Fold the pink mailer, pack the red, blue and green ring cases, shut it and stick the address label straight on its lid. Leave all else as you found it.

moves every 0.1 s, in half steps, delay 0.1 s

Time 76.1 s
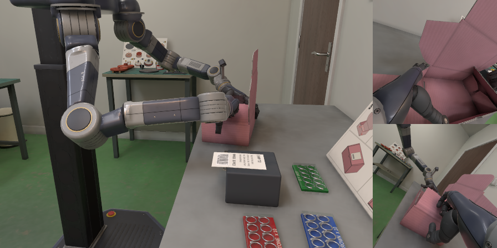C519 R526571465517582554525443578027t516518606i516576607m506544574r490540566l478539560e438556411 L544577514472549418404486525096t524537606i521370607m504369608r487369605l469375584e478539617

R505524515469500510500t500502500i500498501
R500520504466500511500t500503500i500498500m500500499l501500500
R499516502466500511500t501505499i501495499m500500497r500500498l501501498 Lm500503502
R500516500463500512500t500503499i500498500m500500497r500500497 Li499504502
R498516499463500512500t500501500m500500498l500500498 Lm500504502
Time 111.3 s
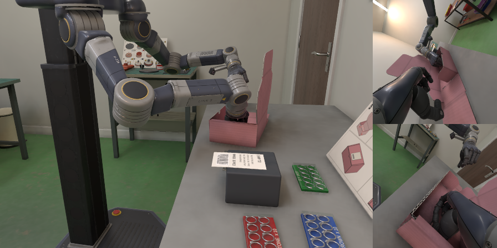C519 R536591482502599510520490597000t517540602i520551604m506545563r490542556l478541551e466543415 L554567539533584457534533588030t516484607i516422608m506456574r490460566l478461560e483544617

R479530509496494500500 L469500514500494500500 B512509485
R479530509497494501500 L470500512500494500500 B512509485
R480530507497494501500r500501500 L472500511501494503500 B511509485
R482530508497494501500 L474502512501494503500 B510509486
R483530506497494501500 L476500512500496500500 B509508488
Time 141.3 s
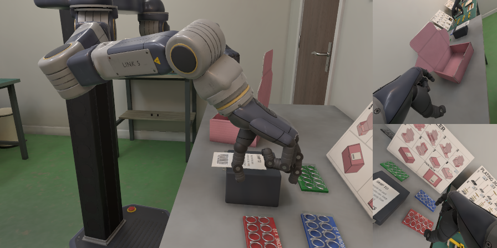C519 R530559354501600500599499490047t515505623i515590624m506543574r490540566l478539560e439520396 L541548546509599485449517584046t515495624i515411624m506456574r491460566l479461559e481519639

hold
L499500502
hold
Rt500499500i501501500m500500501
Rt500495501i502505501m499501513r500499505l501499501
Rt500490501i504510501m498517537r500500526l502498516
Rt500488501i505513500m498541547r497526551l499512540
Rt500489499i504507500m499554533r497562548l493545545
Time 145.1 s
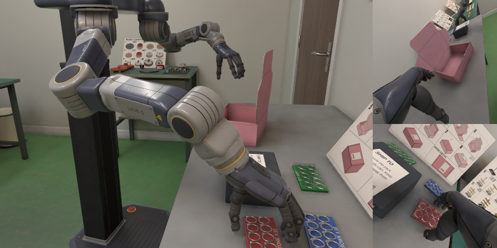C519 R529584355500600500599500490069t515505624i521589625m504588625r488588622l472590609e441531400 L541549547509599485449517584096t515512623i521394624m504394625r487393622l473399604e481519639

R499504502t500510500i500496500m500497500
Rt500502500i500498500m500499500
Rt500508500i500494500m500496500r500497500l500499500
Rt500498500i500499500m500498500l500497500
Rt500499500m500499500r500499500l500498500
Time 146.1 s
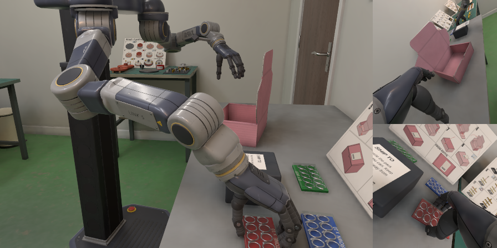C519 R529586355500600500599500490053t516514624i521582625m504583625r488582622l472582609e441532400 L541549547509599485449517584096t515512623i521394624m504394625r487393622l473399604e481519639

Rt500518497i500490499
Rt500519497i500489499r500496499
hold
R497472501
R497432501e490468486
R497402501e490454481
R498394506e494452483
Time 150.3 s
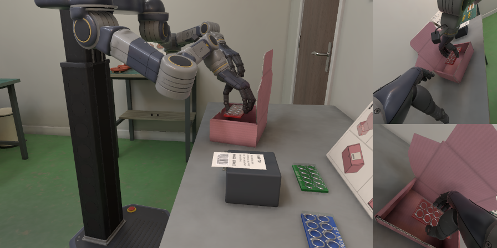C519 R543570492500600500592500460053t515514624i521582625m504583625r487582621l472581609e491530429 L541549547509598485449517584096t515512623i521394624m504394625r487393622l473399604e481520639

R504562500e488524504
R501544498t499518497i500490499r501497500
R498520499t498515498i500491500m500496500
R498504499t499510499i500494500m500498500r500498500
Rt500503500i500498500m500499500r500499500
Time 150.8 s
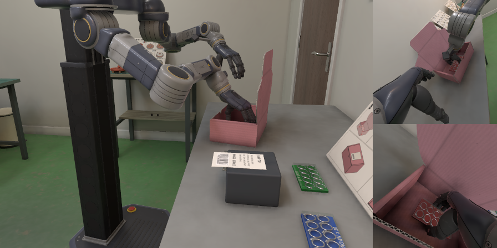C519 R545585492500600500592500460053t515514624i521582625m504583625r488583621l472581609e488536430 L541549547509598485449517584096t515512623i521394624m504394625r487393622l473399604e481519639

Rt501499500i500501500m500501500r500501500l500501500
Rt501498500i500503500m500502500r500502500l500503500
Rt500498500i500503500m500503500r500503500l500504500
hold
Rt500495500i500503500m500503500r500503500l500506500
Rt500495500i500502500m500502500l500506500
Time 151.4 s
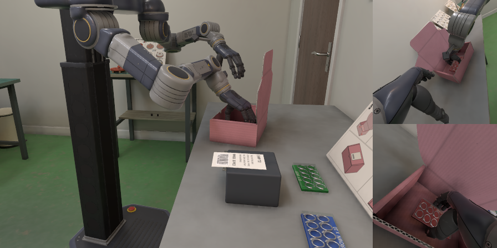C519 R545585492500600500592500460060t515511625i521585626m504586625r488586622l472584609e488536430 L541549547509599485449517584096t515512623i521394624m504394625r487393622l473399604e481519639

Rm500501500
hold
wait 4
R497498497
hold
hold
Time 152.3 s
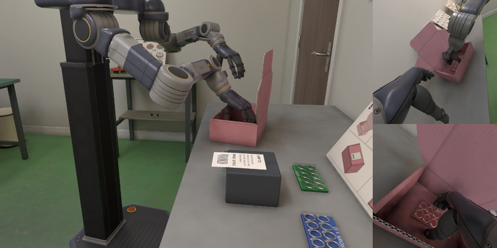C519 R545585492500600500592500460066t515506625i521587626m504587625r488587622l472590609e488536430 L541549547509599485449517584096t515512623i521394624m504394625r487393622l473399604e481519639

R497494497t500499500i500501500m500501500r500502500l501501500
R496464494
R492430493t500498500i500502500m500502500e512472492
R488412493r500501500e516462491
R482408491r500501500l499502499e514462492
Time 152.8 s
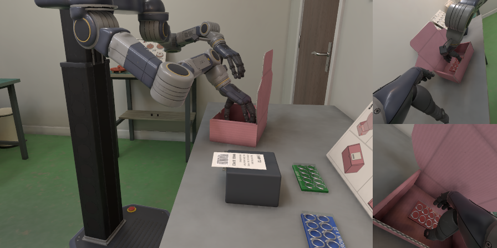C519 R544577491500600500592500460068t515505625i521588626m504588625r488589622l473590609e489533429 L541549547509599485449517584096t515512623i521394624m504394625r487393622l473399604e481519639

R471420474t500499500i500501500m500501500e498470478
R461438449500498500500t500498500i500501500m500501500r500502500l499503499e476478457
R457462426500496500500i500501500m500501500r500501500e449490436
R457484411500494500500i500502500m500502500r500502500l500505498e424502424
R457494405500494500500r500501500e409506425
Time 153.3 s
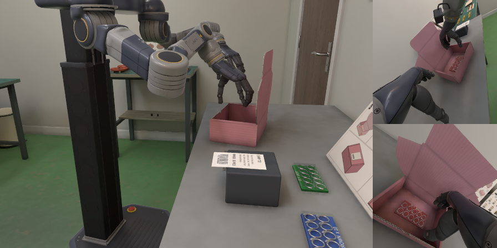C519 R536558480501600500592499462072t515503625i521590626m504590625r488591622l473590609e484526419 L541549547509598485449517584096t515512623i521394624m504394625r487393622l473399604e481519639

R458494403499494502500t500499500m500502500r500502500e398506431
R459494405499494502500i500501500r500501500l499503499e390504439
R461496404500496500500t500498500i500501500m500501500r500501500l499504499e384500450
R469496401500496500500
R478496400500494500500i500501500m500501500r500501500
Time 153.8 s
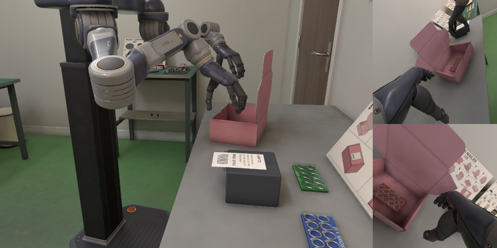C519 R525557454500600500594500467075t515502625i521592626m504592625r488593622l473593608e455527401 L541549547509598485449517584096t515512623i521394624m504394625r487393622l473399604e481520639

R491496398
R506496398500496500500e431490491
R520496401e457488495
R532496403500498500500e482488496
R540498406500496500500
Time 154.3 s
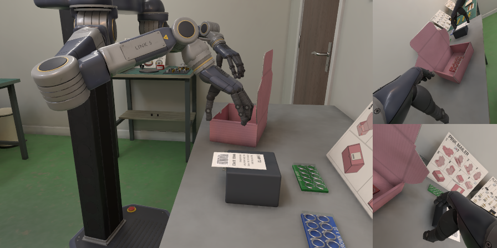C519 R525556426500600500596500471077t515501625i521593626m504593625r488594622l472594607e432527397 L541549547509599485449517584096t515512623i521394624m504394625r487393622l473399604e481519639

R543498407
R545498408498498499500
R545496408498498499500
R543496407499498497500
R543498409499496497500e535484498
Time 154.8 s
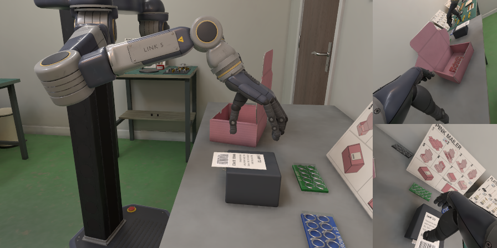C519 R537556399499600501596501474077t515501625i521593626m504593625r488594622l472595607e437524396 L541549547509599485449517584096t515512623i521394624m504394625r487393622l473399604e481519639

R543498409e543478499
R545496410498498499500e554480503
R545498410498498499500e564478507
R544502412498498499500
R541520419498498499500
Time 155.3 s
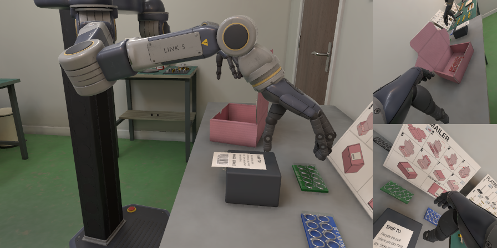C519 R550556374500600501597501476077t515501625i521593626m504593625r488594622l472595607e450518397 L541549547509599485449517584096t515512623i521394624m504394625r487393622l473399604e481519639

R534542432498498499500
R520568458
R508586486
R500562500
R497522503
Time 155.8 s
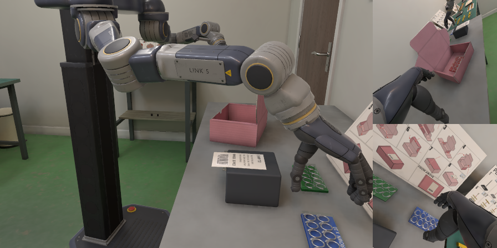C519 R557570358500600501598500478077t515501625i521593626m504593625r488594622l472595607e466519403 L541549547509599485449517584096t515512623i521394624m504394625r487393622l473399604e481519639

hold
hold
hold
hold
hold
R499498504
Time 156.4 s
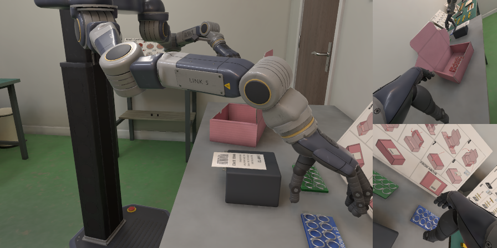C519 R557573359500600500597500478077t515501625i521593626m504593625r488594622l472595607e466521403 L541549547509599485449517584096t515512623i521394624m504394625r487393622l473399604e481519639

hold
hold
hold
R497526503500502500500t500501500r500498500l500498501
R497552503500504500500t500507500i500497500m500498500r500496500l500497501
R497552503501504498500t500504500m500496500r500496500l500497501
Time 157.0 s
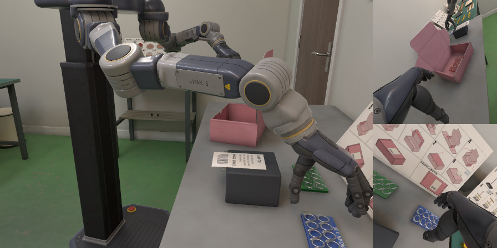C519 R557575359500600500597500477077t515501625i521593626m504593625r488593622l472594607e466522404 L541549547509599485449517584096t515512623i521394624m504394625r487393622l473399604e481519639

R497536503t500504500i500496500m500495500r500495500l500496501
R497524503500502500500t500502500i500496500m500495500
R497516501t500501500i500501500m500499500
R497510501t500507500i500498500m500498500
Rt500509500i500496500m500498500
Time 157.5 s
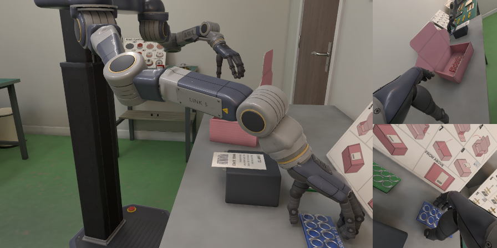C519 R557585359500600500597500475066t515506625i521588626m504588625r488587622l472589609e467527406 L541549547509599485449517584096t515512623i521394624m504394625r487393622l473399604e481519639

Rt500509500i500495500m500497500
Rt500498500i500499500m500497500r500498500l500498500
Ri500499500m500498500
Rt500501500m500499500r500496500l500496500
Rt501512499i500495500m500498500
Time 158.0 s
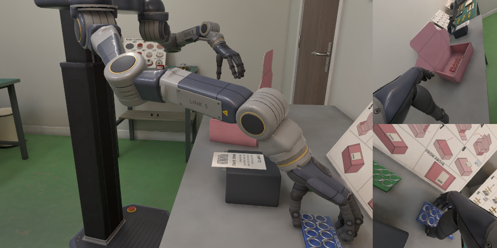C519 R557586359500600500597500475059t515511625i521585626m504585625r488585622l472587609e467527406 L541549547509599485449517584096t515512623i521394624m504394625r487393622l473399604e481519639

Rt501520497i500491499m500496499
Rt501521496i500490499m500495499r500497500l500498500
Rt500518497
Rr500496500
Rt500518497m500494499
hold
R497490501i500490499
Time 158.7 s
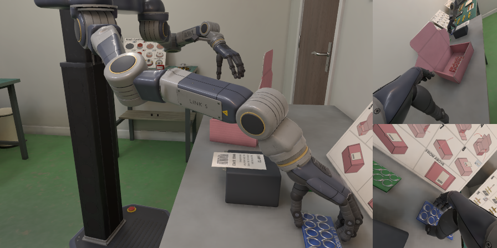C519 R557586359500600500597500475053t516516624i521583625m504584625r487584622l472582609e467527406 L541549547509599485449517584096t515512623i521394624m504394625r487393622l473399604e481519639

R497456501e492478486
R497418501
R497396503
R494392511
R484406532
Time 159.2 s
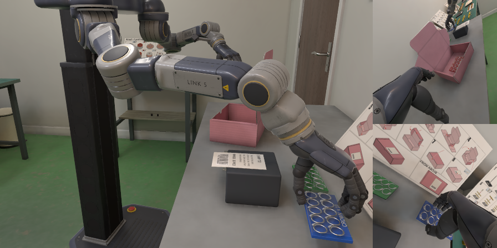C519 R557571359500600500597500475053t516516624i521583625m504584625r487584622l472582609e464521402 L541549547509599485449517584096t515512623i521394624m504394625r487393622l473399604e481519639

R470430557e443482474
R457462580500502500500t499519496
R449486596
R449498601502502501500
R451502601502502501500
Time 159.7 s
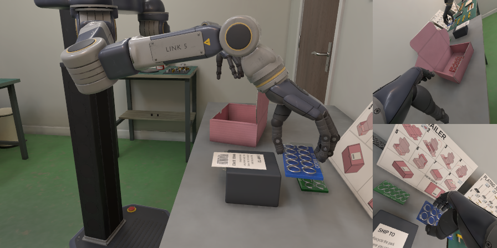C519 R548555376501600499596499474053t516516624i521583625m504584625r487584622l472582609e447519396 L541549547509599485449517584096t515512623i521394624m504394625r487393622l473399604e481519639

R451504601502502501500e458514499
R451502601502502501500e461510500
R449502601502502501500e471510502
R449502601502502501500
R451502601502502501500
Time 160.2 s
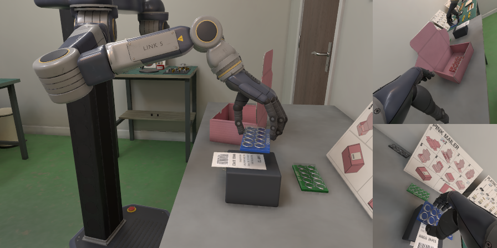C519 R535556404501600499596499471053t515516624i521583625m504584625r487584622l472582609e434523396 L541549547509599485449517584096t515512623i521394624m504394625r487393622l473399604e481519639

R453502602501502503500
R459502604501504503500e515504501
R468502608e533504502
R483502609500502500500e560506505
R495504609500504500500e588504512
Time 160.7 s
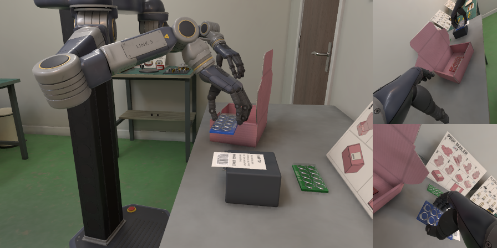C519 R524556432500600500595500468053t515516624i521583625m504584625r487584622l472582609e435526397 L541549547509599485449517584096t515512623i521394624m504394625r487393622l473399604e481519639

R510506609502504501500t498519497r501496499e607502521
R524506605502504501500e621498535
R536506603499504502500e626496545
R540504603500504500500e622496561
R540504603500504500500e612496572
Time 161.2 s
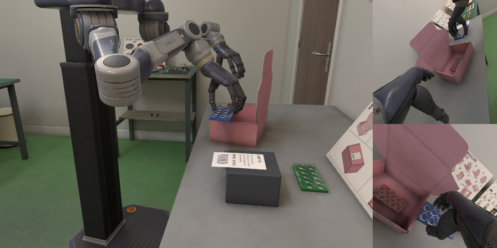C519 R528558461500600500594500465053t514515624i521583625m504584625r488584621l472582609e465526405 L541549547509599485449517584096t515512623i521394624m504394625r487393622l473399604e481519639

R541506601500504500500e600494580
R541506601501504498500e588494584
R538504593501504498500t501519497e572496583
R521500557e540498553
R504500518e513496518
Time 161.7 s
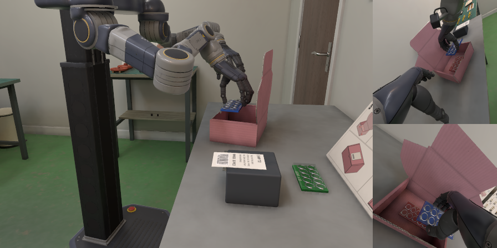C519 R540560489500600500592500460053t514515624i521583625m504584625r488584621l472582609e491525427 L541549547509599485449517584096t515512623i521394624m504394625r487393622l473399604e481519639

hold
hold
hold
R498498499
R499498497
